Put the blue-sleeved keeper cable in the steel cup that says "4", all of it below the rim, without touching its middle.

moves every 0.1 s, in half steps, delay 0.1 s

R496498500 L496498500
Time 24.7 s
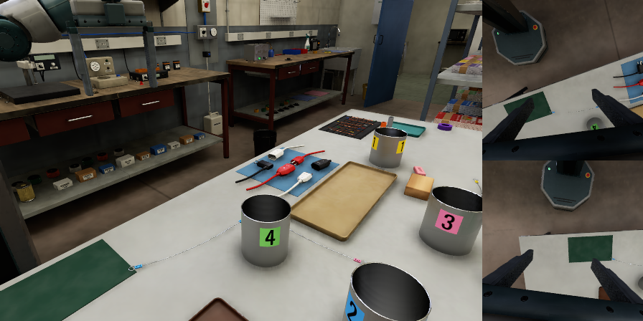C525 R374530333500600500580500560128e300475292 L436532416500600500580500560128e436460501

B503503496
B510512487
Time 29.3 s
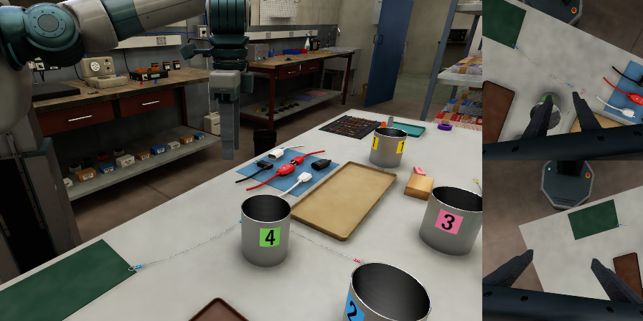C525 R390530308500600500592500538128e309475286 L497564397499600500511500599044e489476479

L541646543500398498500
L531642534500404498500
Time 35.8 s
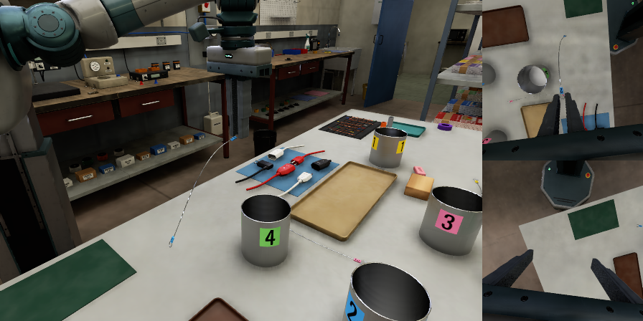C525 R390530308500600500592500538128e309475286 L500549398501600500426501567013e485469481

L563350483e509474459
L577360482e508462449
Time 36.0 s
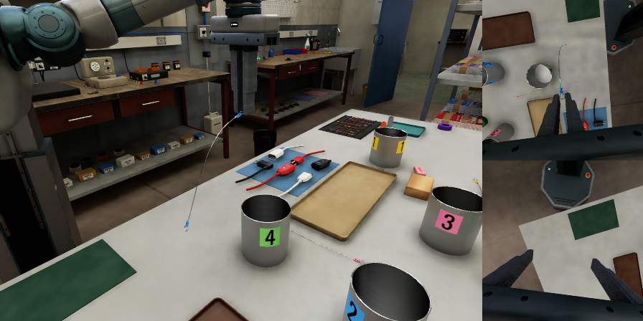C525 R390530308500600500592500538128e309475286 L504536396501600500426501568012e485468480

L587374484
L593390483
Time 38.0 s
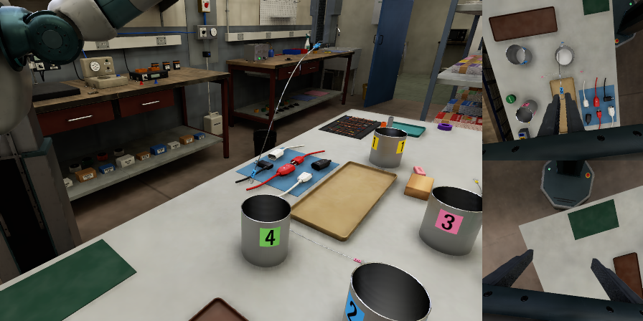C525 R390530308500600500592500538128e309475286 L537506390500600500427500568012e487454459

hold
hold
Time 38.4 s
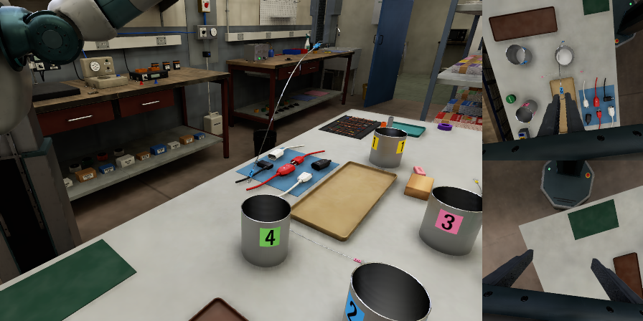C525 R390530308500600500592500538128e309475286 L537506390500600500427500568012e487454459

hold
hold
L496496496504504496490
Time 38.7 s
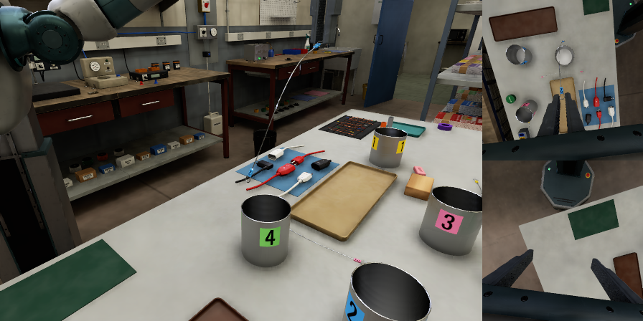C525 R390530308500600500592500538128e309475286 L537506390500600500427500568012e487454459

L495498488511508489500
L492498476521516478500
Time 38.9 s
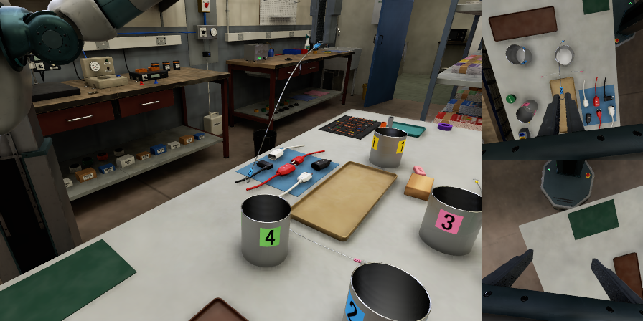C525 R390530308500600500592500538128e309475286 L537506390501600501427500569012e487454458

L489498465530524466500
L485498455539534453500
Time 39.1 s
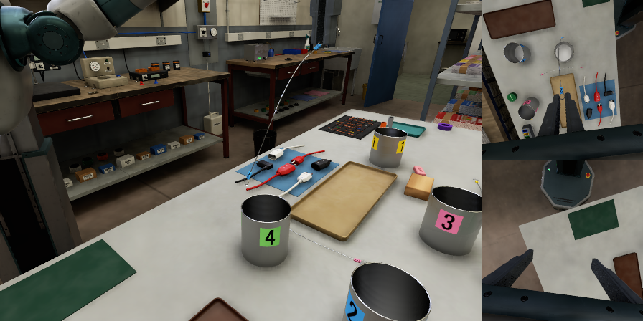C525 R390530308500600500592500538128e309475286 L537506388507600507430500572011e486451456

L480498449544542441500
L476498452543544435500
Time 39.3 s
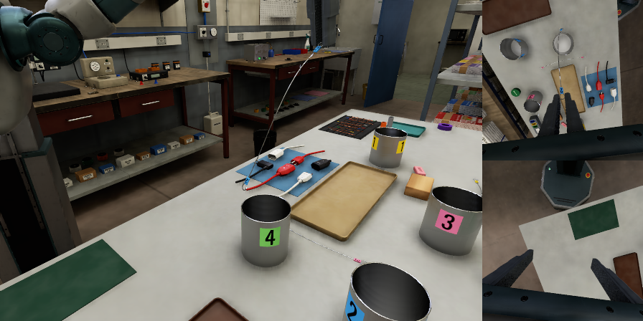C525 R390530308500600500592500538128e309475286 L536507385521596516437500578011e484446451

L475500456539544433500
L473500462534542437500e470454446
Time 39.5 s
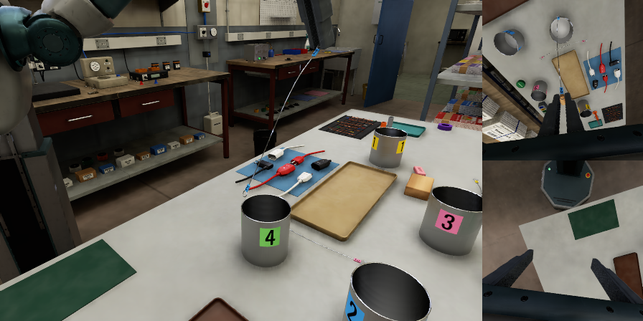C525 R390530307500600500592500538128e309475286 L535507380541588525448501585011e481439446

L474504470528540442500e489480459
L476504478520534450500e498494468
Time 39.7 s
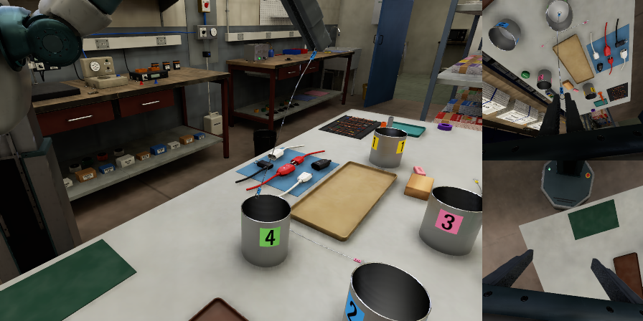C525 R390530308500600500592500538128e309475286 L533507378555579527455500590011e477435442

L479506483515528457500e498496470
L483504491512522465500e496494474
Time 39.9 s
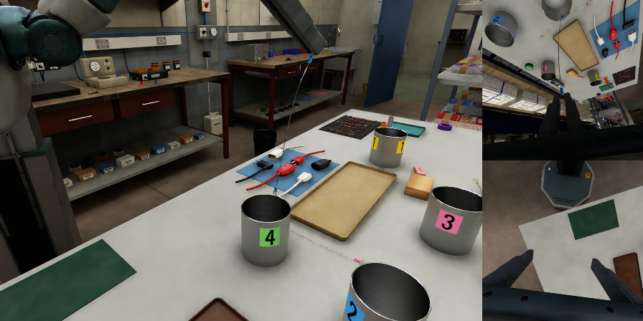C525 R390530308500600500592500538128e309475286 L531508376571566525467500594011e477434439

L486510497508516475500
L492526505505512484500
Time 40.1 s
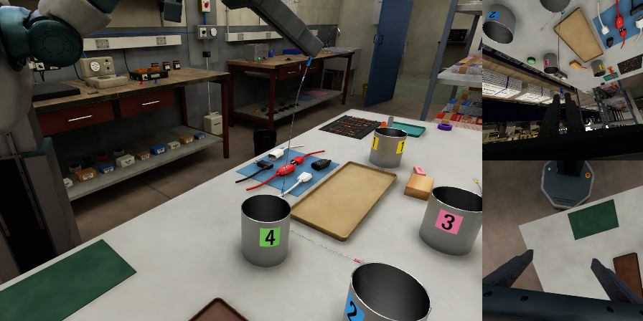C525 R390530308500600500592500538128e309475286 L530508375577559523471500596011e476433438

L499550512503508490500
L505582518502508494500
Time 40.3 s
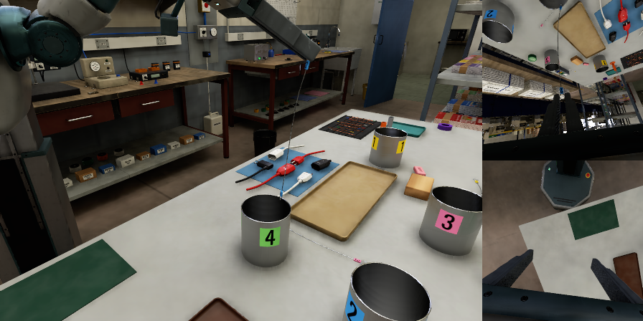C525 R390530308500600500592500538128e309475286 L529510375582554521476500597011e476433437

L507608520500506494500
L507624520
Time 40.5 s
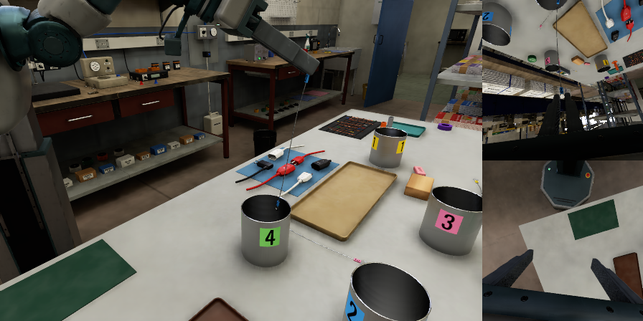C525 R390530308500600500592500538128e309475286 L530517376583552519478500597011e478435436

L505628514
L498624498500502500500
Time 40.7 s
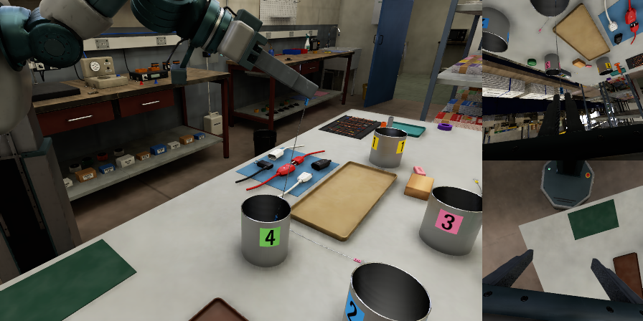C525 R390530308500600500592500538128e309475286 L531527378584551518478500598011e482440434

L489620483500502502500
L479616465500502504500
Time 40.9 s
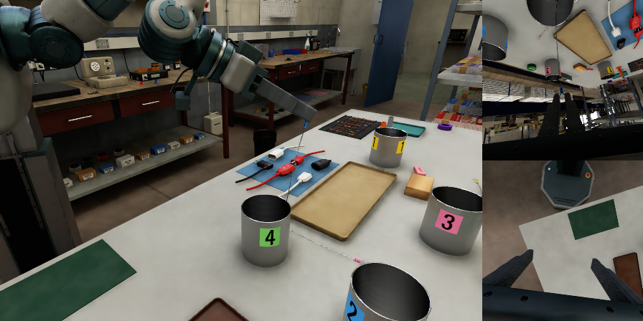C525 R390530308500600500592500538128e309475286 L531537377584551518479500598011e486445430

L475610454498500506500
L475590460499498508500
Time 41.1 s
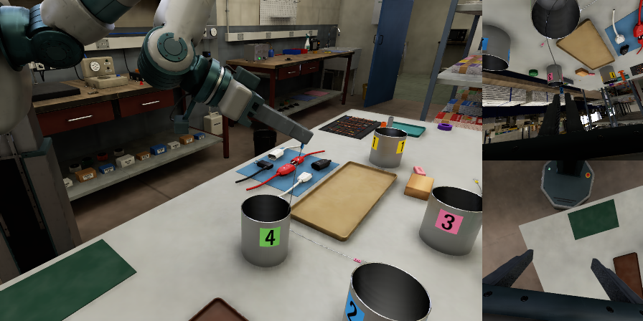C525 R390530308500600500592500538128e309475286 L530547375584552518479500598011e488450422

L476568476497490508500
L482548499495468512500
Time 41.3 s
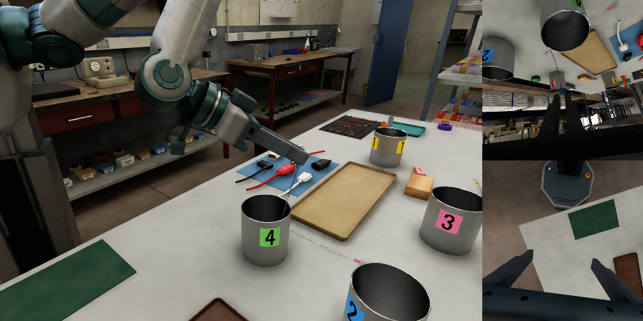C525 R390530307500600500592500538128e309475286 L528554371582553519478499598011e489455414

L485534521491442517500
L488524535489414519500
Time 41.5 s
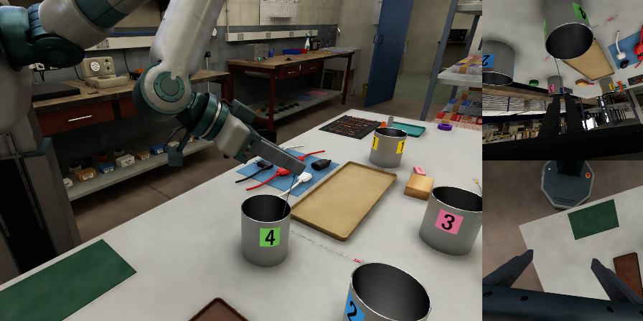C525 R390530308500600500592500538128e309475286 L527558371579556525470500595011e490457411

L485520543485392519500
L477516546485380517500
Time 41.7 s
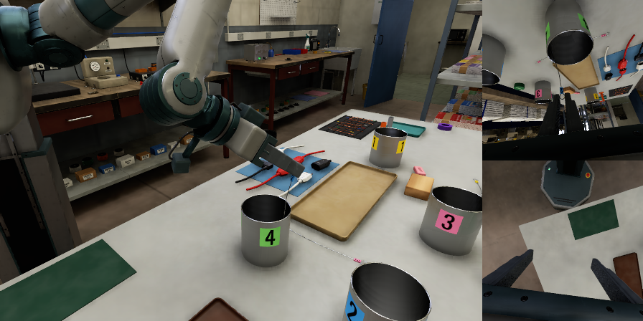C525 R390530308500600500592500538128e309475286 L527560374568561541448501585011e490459408

L469516544485374513500
L461514539487376509500
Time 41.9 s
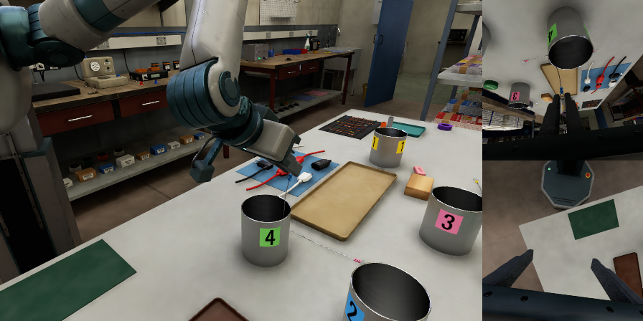C525 R390530308500600500592500538128e309475286 L526562377553565554428501569011e491462405

L452514534488378503500
L441512522492380501500
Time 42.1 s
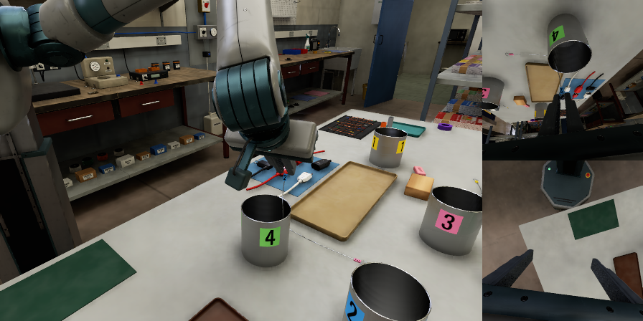C525 R390530308500600500592500538128e309475286 L523563380530568567409500541011e492466403

L435512513494378500500e513544491
L430512497496374500500e509536489
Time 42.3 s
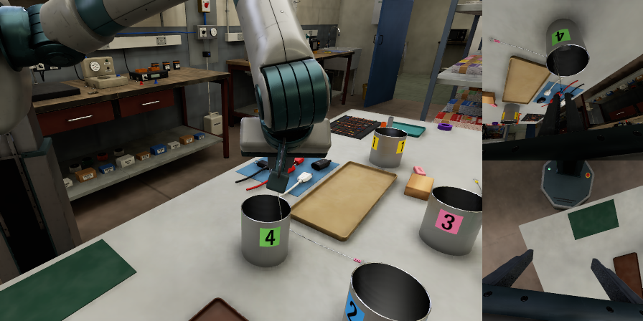C525 R390530308500600500592500538128e309475286 L518565383500571571400501500011e493469403

L432512479496372498500e510532497
L441512462496372498500e515536513
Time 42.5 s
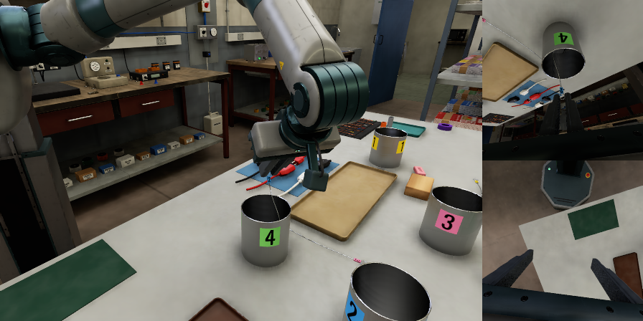C525 R390530308500600500592500538128e309475286 L513566382476571566406500466011e494472403

L454512451496376498500
L472514452496380498500
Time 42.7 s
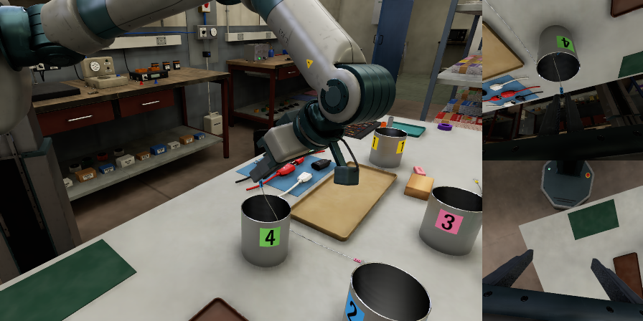C525 R390530308500600500592500538128e309475286 L509567380460572557418501442011e495474404

L489516457498384498500
L504522466498388496500
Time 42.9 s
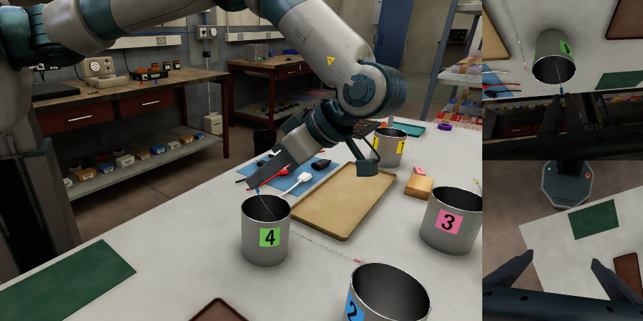C525 R390530308500600500592500538128e309475286 L506569375442573535449501414011e497477408

L512526477498394494500
L515532491498400494500
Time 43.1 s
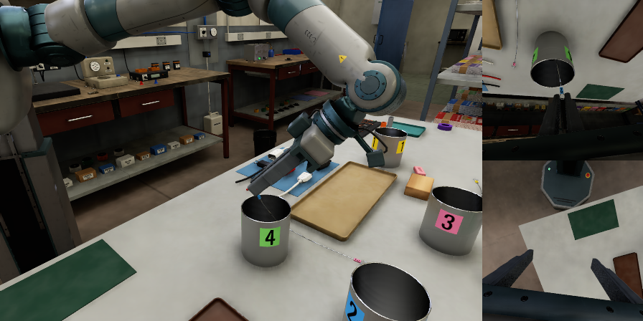C525 R390530308500600500592500538128e309475286 L507571372434574516477501403011e499479414

L516534501500408494500
L513534509500420494500
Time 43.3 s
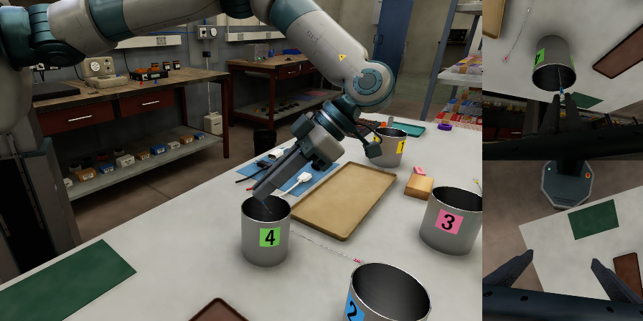C525 R390530308500600500592500538128e309475286 L508573372434575502498501400011e500480424

L507530514500434496500e500526618
L501522514500452496500e501530594
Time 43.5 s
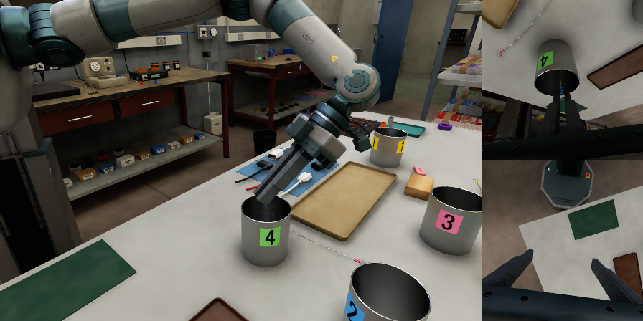C525 R390530308500600500592500538128e309475286 L510576372437576483527500404011e501481434

L499516510500468498500
L496508506
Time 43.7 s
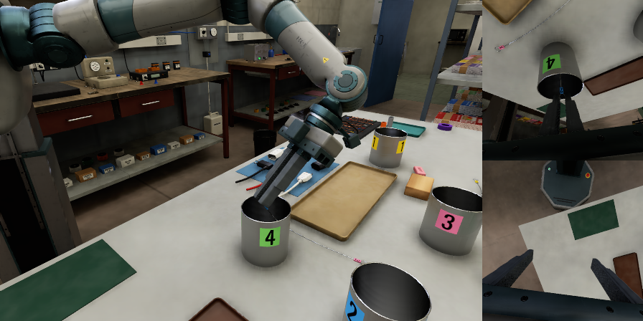C525 R390530308500600500592500538128e309475286 L510578373441576475539500408011e500483444

hold
hold
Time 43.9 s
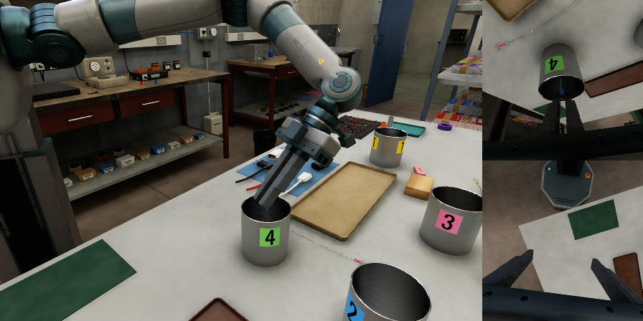C525 R390530308500600500592500538128e308475286 L510579374442577472543500410011e500484448

hold
hold
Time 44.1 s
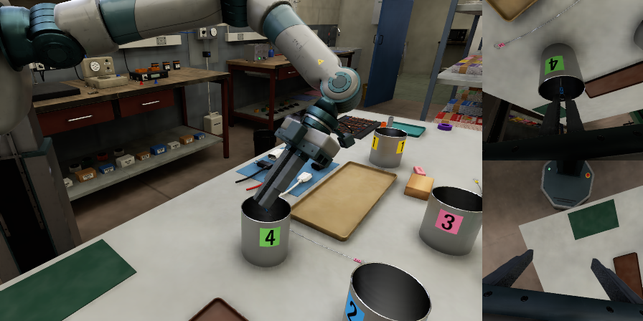C525 R390530308500600500592500538128e308475286 L510579374442577472544500410011e500484448

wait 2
L496496502
hold
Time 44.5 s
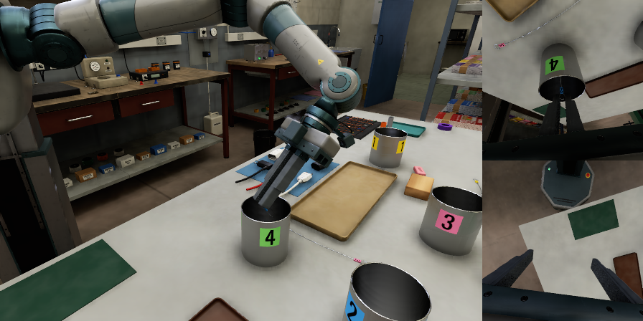C525 R390530308500600500592500538128e309475286 L510579374442577472544500410011e500484448

hold
L496498502502496496508
L496502502504492494500
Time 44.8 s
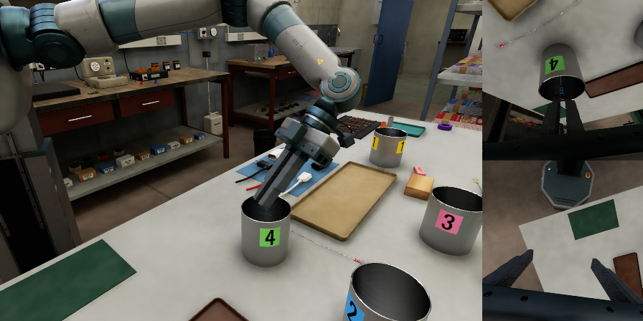C525 R390530308500600500592500538128e309475286 L510579374442577472544500410012e500484449

L494508504507482487500
L494516502511474481500
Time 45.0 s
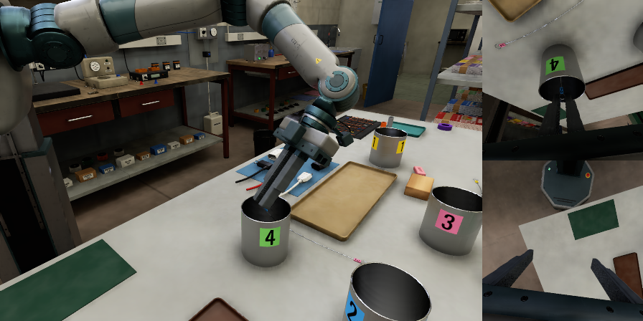C525 R390530308500600500592500538128e309475286 L510580374444578471546500411012e500484449

L494522502516464477500
L494528502520458474500
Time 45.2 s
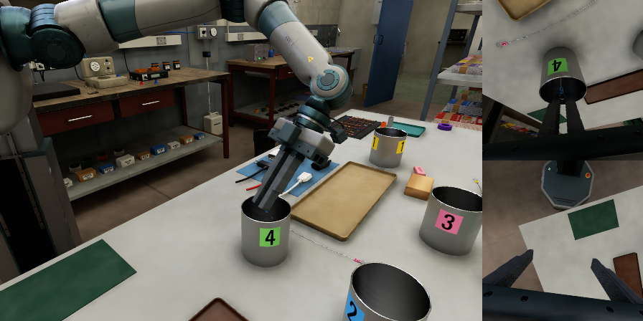C525 R390530308500600500592500538128e309475286 L510582374451582470553500415012e499482451

L496532502522452474500
L496534502524450474500
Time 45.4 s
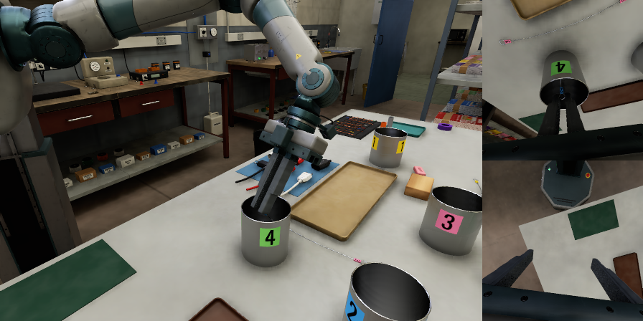C525 R390530308500600500592500538128e309475286 L510584374460587470562501422012e498476452

L498536502526448478500
L498538500531446480500
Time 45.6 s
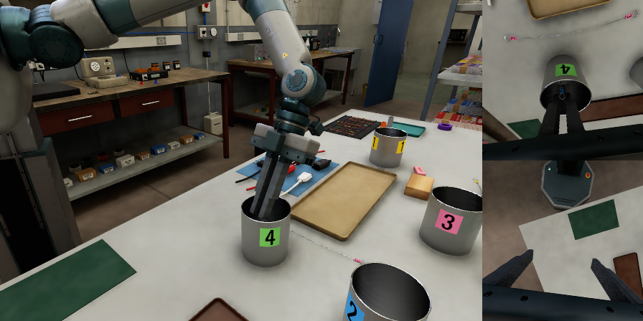C525 R390530308500600500592500538128e309475286 L510587374470591471573501431012e496470449

L498542500533444484500
L498544498537442489500
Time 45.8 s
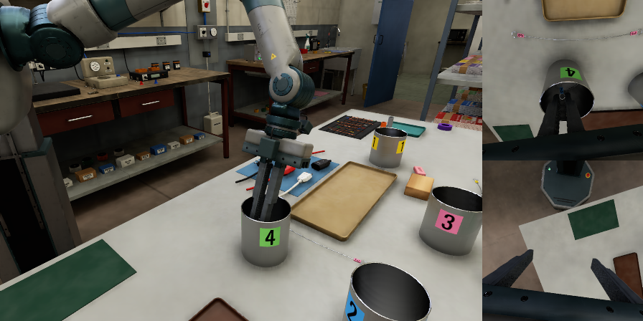C525 R390530308500600500592500538128e309475286 L510590374479594475582503443012e495463441

L498548498538440495500
L500550500538440503500
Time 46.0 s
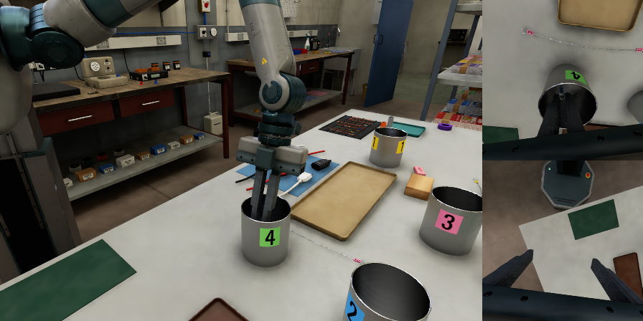C525 R390530308500600500592500538128e309475286 L510594374486597482591505458012e493458429

L498550502535446508500
L498548504527456510500
